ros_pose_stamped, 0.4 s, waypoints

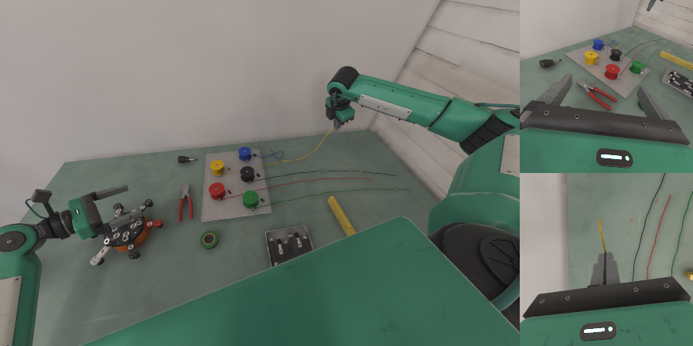R 593 -533 217, 15 -38 -91, -99 -3 -15, 1. L 511 248 189, 39 -87 -30, -91 -41 1, 110. Base. Head -20 50. Camera 127 -27 642, 60 -22 -77, -34 -94 0
right_pose: {position: {x: 0.5928, y: -0.5331, z: 0.2172}, orientation: {x: 0.692, y: -0.691, z: 0.193, w: 0.084}}
right_gripper: {position: 0.0015}
left_pose: {position: {x: 0.5108, y: 0.2483, z: 0.1889}, orientation: {x: 0.679, y: -0.435, z: 0.494, w: 0.325}}
left_gripper: {position: 0.1100}
base: {forward: 0.0000, left: 0.0000, turn_left: 0.000}
head: {pan: -0.345, tilt: 0.874}

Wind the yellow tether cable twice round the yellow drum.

right_pose: {position: {x: 0.6160, y: -0.4609, z: 0.3251}, orientation: {x: 0.787, y: -0.550, z: 0.278, w: -0.025}}
right_gripper: {position: 0.0000}
left_pose: {position: {x: 0.5106, y: 0.2481, z: 0.1890}, orientation: {x: 0.679, y: -0.434, z: 0.494, w: 0.325}}
head: {pan: -0.343, tilt: 0.875}
